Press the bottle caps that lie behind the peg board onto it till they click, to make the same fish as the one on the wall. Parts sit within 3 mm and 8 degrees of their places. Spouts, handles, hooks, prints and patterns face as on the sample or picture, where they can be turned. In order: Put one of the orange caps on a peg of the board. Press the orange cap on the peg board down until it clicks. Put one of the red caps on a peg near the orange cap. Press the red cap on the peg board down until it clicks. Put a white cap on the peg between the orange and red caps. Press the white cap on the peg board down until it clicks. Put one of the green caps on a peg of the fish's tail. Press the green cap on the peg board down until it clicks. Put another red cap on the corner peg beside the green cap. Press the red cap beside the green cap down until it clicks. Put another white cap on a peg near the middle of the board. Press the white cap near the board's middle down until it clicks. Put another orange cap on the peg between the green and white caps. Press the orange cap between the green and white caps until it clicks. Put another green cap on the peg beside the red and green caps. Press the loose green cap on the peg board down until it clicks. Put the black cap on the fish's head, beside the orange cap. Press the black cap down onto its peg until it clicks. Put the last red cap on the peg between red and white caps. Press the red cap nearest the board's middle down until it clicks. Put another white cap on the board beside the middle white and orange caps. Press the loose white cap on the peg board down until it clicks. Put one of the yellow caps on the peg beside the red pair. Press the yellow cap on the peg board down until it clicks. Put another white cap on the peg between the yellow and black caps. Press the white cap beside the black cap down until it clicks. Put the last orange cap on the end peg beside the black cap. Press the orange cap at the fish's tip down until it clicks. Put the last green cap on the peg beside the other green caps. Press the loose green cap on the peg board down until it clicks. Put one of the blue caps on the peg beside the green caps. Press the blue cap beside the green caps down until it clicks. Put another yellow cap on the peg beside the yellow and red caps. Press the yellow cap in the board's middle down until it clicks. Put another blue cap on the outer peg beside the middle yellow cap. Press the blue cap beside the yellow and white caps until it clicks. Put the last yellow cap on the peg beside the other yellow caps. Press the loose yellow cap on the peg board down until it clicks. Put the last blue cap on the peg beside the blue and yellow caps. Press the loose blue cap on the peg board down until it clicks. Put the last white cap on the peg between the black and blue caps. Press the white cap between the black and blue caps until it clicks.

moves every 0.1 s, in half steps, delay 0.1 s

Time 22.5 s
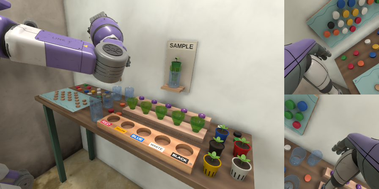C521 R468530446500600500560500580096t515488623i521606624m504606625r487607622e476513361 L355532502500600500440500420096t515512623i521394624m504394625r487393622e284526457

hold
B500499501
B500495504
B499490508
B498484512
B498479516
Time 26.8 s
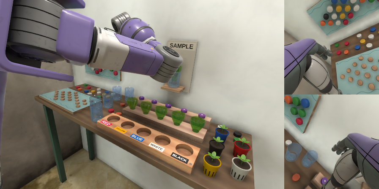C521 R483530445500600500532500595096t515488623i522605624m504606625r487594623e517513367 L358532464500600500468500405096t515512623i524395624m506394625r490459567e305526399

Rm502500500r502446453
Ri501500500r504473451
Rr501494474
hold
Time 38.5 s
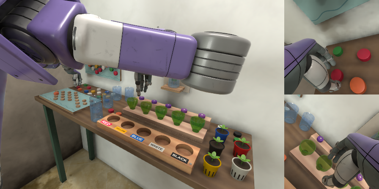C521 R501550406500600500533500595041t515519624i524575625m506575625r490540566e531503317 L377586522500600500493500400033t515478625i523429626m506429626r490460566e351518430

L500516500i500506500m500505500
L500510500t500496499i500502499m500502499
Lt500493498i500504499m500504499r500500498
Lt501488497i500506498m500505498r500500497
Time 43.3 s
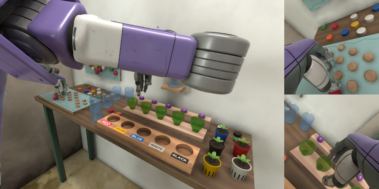C521 R501550406500600500533500595041t515519624i524575625m506575625r490540566e531504317 L381577467502600502493502400037t516479625i524427625m507427625r490460565e310512412

L598490533508498496500r500500501
L598492533508498496500
L596496532508500494500
L596498532508500494500e579518533
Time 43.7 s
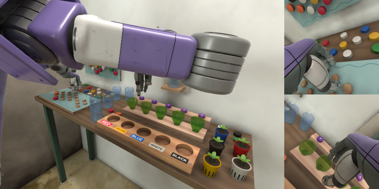C521 R501550406500600500533500595041t515519624i524575625m506575625r490540566e531504317 L402576474505600508494508400037t515479625i524427625m507427625r490460566e326518421

L596500532507500495500e583516531
L598502533508500496500e587516527
L596508532510500495500e588518520
L599508532510500495500
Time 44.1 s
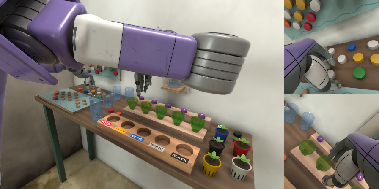C521 R501550406500600500533500595041t515519624i524575625m506575625r490540566e531503317 L422576482509599513494513401037t515479625i524427625m507427625r490460566e345522427

L595514531507500495500
L592518531507502495500
L588524530508500494500
L576528525507500495500
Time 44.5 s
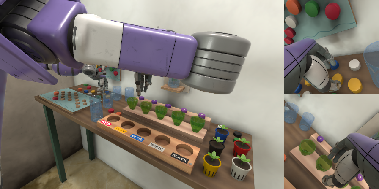C521 R501550406500600500533500595041t515519624i524575625m506575625r490540566e531503317 L442580489512598517495518402037t515479625i524427625m507427625r490460566e365525428

L555526518505500497500e566506490
L531516510
hold
L500504500
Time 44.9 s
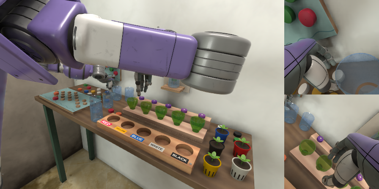C521 R501550406500600500533500595041t515519624i524575625m506575625r490540566e531503317 L450583491513597520495520402037t515479625i524427625m507427625r490460566e375526426

hold
hold
L503502500
L507504501
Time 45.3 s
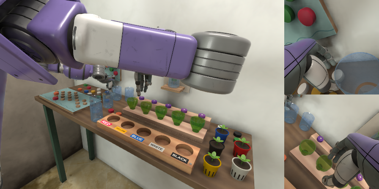C521 R501550406500600500533500595041t515519624i524575625m506575625r490540566e531503317 L451584491513597520495521402037t515479625i524427625m507427625r490460566e375526426

L507510504491500508500
L505514507479500516500t500498500i500502500m500501501
L505514507474500518500t500494500i500505500m500504501
L505516504476500516500i500505500m500505500
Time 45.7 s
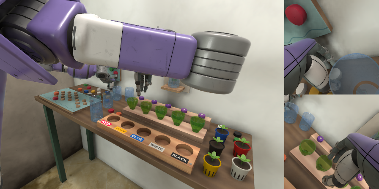C521 R501550406500600500533500595041t515519624i524575625m506575625r490540566e531503317 L452587492503600505494506400031t515476625i524431625m507429626r490460566e384524425

L502512501482500511500t500495500i500505500m500506500
Lt500496499i500502500m500503499r500500499
Lt500492498i499503499m500504499r500500497
L500500500501500498500t501488497i499505499m500505498
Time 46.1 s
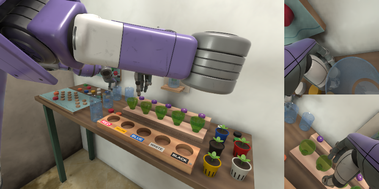C521 R501550406500600500533500595041t515519624i524575625m506575625r490540566e531503317 L452588492500600500494500400025t515472624i524433625m507432625r490460564e390522424

L498492499511500493500r500500497
L497484497523500485500i499506499m499506498r500500497
L487480494528504482500r500500497
L478478489524508484500r500500497e416510515
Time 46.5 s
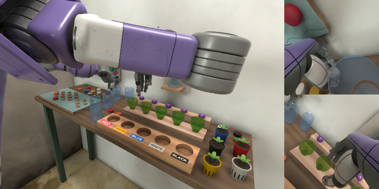C521 R501550406500600500533500595041t515519624i524575625m506575625r490540566e531503316 L451585491508599513493514401023t515472624i524434625m506433625r490460561e379525426

L453480484514518493500r500499497e404496518
L426482479505530504500
L404486477498536509500t500490497r500499498
L394486473495536512500
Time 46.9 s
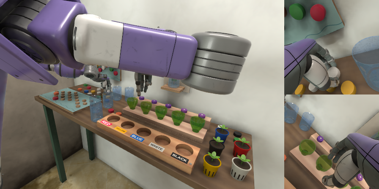C521 R501550406500600500533500595041t515519624i524575625m506575625r490540566e531503316 L437581487512598518475520405023t515472624i523434625m506433625r490459558e356523429

L393490472494536510500t500491498m500505499r500499498e380462490
L394492473494534510500e388456484
L391492473495534509500e393456475
L391494473495534509500e401456468
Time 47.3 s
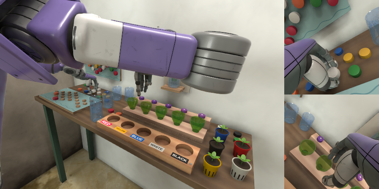C521 R501550406500600500533500595041t515519624i524575625m506575625r490540566e531503316 L414579481508599512451514414024t515472624i523434625m506433625r490458556e331515425

L391494473494534508500t500492498i500503499m501503498r500499500
L391496473492534509500t500493499m501503499
L393498475494534508500t500494499i500502499m500502499
L393500475494534508500t501492498i499504499m500504499
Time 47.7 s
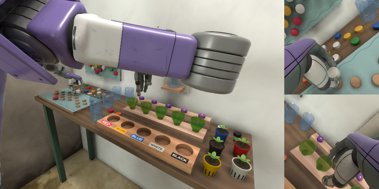C521 R501550406500600500533500595041t515519624i524575625m506575625r490540566e531503316 L392578474504600507431508428024t514473624i524434625m506433625r490457556e313506416

L391500473492536506500
L396502474492538506500t501491498m500505499
L410502479493534505500t501489498i499506499m500506498
L431502486495530503500
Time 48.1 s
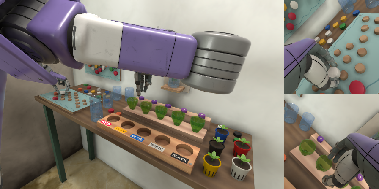C521 R501550406500600500533500595041t515519624i524575625m506575625r490540566e531503316 L370579468501600501415501448024t515472624i523434625m507433625r490457556e303501407

L460502492497520500500t501490498i500505499
Lt501493498i500504499m500504499
Lt500494498i500503499m500503499
Lt500496499i499502499m500502499r500501502
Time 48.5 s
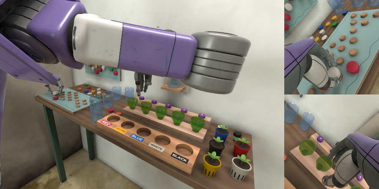C521 R501550406500600500533500595041t515519624i524575625m506575625r490540566e531503316 L365579467501600500410501456024t515473624i524434625m507433625r490457556e301502405

Lt500496499i499501499r500501503
Lt501494499i499502499m500503499r500501503
L499500502t501489498i500505499m499505499r500500501
Lt501488497m499506498r500499499
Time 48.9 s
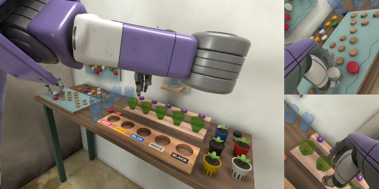C521 R501550406500600500533500595041t515519624i524575625m506575625r490540566e531503317 L365579467501600500410500456024t515472624i524434625m506433625r490458559e301502405

Li499506499r500499498
Lt501490498i499505499r500499498
Lt501492498m500505499r500500498
Lt501493498i499504499m500504499
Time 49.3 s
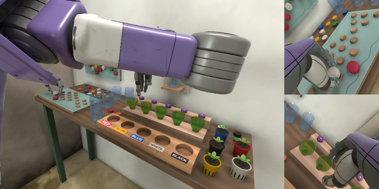C521 R501550406500600500533500595041t515519624i524575625m506575625r490540566e531503317 L365579467501600500410500456024t515472624i524434625m506433625r490457556e301502405

L498504499t500494499i499503499m500503499
L498512499t500495499r500500501
L497518497t500497500i500502500m500502500
L498520499t500499500i501500500m500501500r500500501
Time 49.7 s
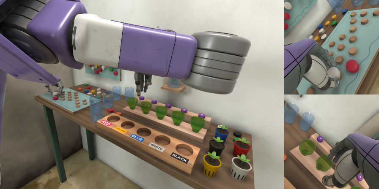C521 R501550406500600500533500595041t515519624i524575625m506575625r490540566e531503317 L364581467501600500410500456025t515473625i523434625m506433625r490457557e301502405

L500518500t500500499i500499500m500499500r500500499
L501512498t500501500i500498500m500498500
L500500500t500502500i500498500m500498500
L500482500t500503500i500497500m500497500
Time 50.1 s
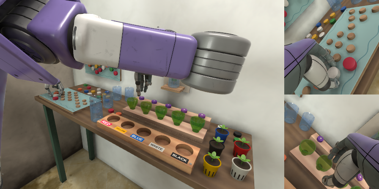C521 R501550406500600500533500595041t515519624i524575625m506575625r490540566e531503317 L364584467501600500410500456028t515475625i524432625m506431626r490457556e302503405

L506472502
L519478508r500502504
L528492513r500503506
L527504515r500502507
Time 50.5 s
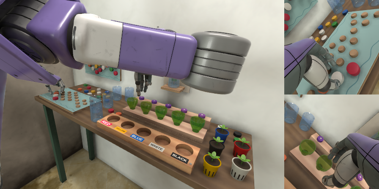C521 R501550406500600500533500595041t515519624i524575625m506575625r490540566e531503316 L368580468501600500410500456033t515477624i524430625m506429626r490459560e303502407

L518514510r500500506e516500519
L507528504
L500534500
L497534497
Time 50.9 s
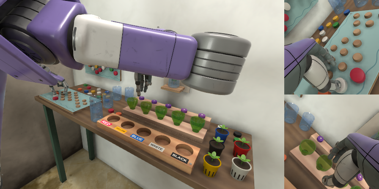C521 R501550405500600501533499595041t515519624i524575625m506575625r490540566e531503317 L370581470501600500411501455035t516480624i524430625m506429626r490459565e306503410

Lt499497500
Lt499497501
Lt498496501
R509500502500502500500 L496522492501498498500
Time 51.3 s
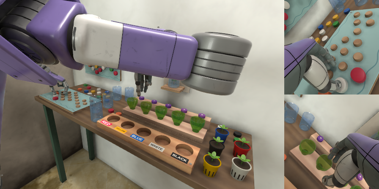C521 R501550405500600501533499595041t515519624i524575625m506575625r490540566e531504317 L370581470499600500411499455035t516479624i524430625m506429626r490459565e306503410

R534502494500510500500 L493498486501490498500t497495500
R561504486500518500500 L488474480501480496500t498496500
R583506476500522500500 L485456474501470496500t500499500
R595510468500524500500 L480446468501464498500t501502500
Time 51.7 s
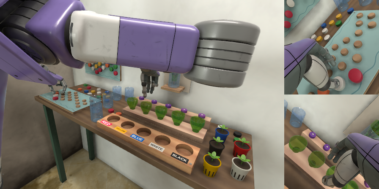C521 R515551402500600500545500589041t515519624i524575625m506575625r490540566e530497310 L367575466500600499419499441030t514475624i524430625m506429626r490459565e301500405

R601512468500524500500 L476442464501464498500
R603516472500522500500 L476436464501462498500
R601516470500522500500 L476432464500462500500
R602516469500522500500 L477432462500462500500
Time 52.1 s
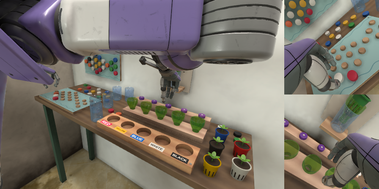C521 R534554396499600500557500582041t515519624i524575625m506575625r490540566e528488303 L363563459500600500436500423033t515477624i524430625m506429626r490459565e293496393

R602518469498522499500 L476436464498460499500
R601520470498520499500 L477446465497460500500
R603518472501520498500 L481460470497462500500
R604518470501520498500 L484474476500468500500
